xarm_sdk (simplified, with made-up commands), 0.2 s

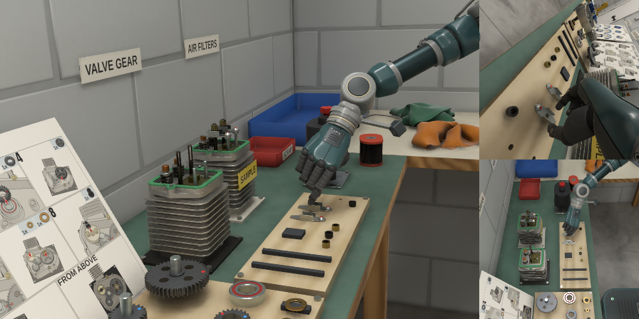R 449 -249 866, 39 1 -92, -1 100 0, 15, tips 15 25 125, 16 68 126, 6 43 74, -10 40 66, -22 39 60. Base. Camera 176 746 1240, 38 -88 -28, -92 -39 -5
arm.set_servo_cartesian([449.0, -249.2, 866.2, 179.8, 23.1, -179.3])
arm.set_gripper_position(136)
arm.move_thumb(15.1, 25.4, 124.5)
arm.move_index(15.6, 68.0, 125.5)
arm.move_middle(6.4, 43.5, 74.2)
arm.move_ring(-10.0, 40.1, 66.3)
arm.move_little(-21.6, 39.0, 59.8)
base.move(0.0, 0.0, 0.0)

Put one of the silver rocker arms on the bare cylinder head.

arm.set_servo_cartesian([449.5, -248.3, 855.5, 179.8, 23.3, -179.1])
arm.set_gripper_position(139)
arm.move_thumb(15.3, 25.6, 124.6)
arm.move_index(15.5, 68.1, 125.5)
arm.move_middle(6.4, 43.6, 74.3)
arm.move_ring(-10.0, 40.2, 66.5)
arm.move_little(-21.3, 39.2, 60.1)
